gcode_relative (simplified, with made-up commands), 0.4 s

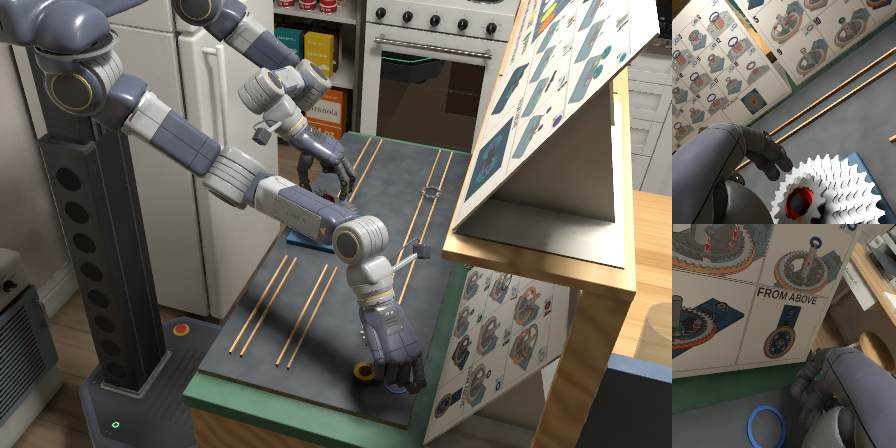R 672 -342 34, 0 0 -100, 71 -70 0, 31, tips 16 15 108, 16 79 108, 6 44 74, -10 40 66, -21 39 60. L 433 6 117, 9 2 -100, -99 -8 -9, 57, tips 15 -11 124, 24 -83 125, 6 -83 125, -10 -40 66, -21 -39 60. Base. Camera 780 -1077 899, -23 76 -61, 95 30 3

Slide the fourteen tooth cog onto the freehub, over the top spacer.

T1 G91 G1 X0.0 Y0.0 Z0.0 A0.0 B0.0 C0.0 S31.0
T2 G91 G1 X2.3 Y-0.2 Z8.4 A-1.2 B3.4 C-4.4 S56.6
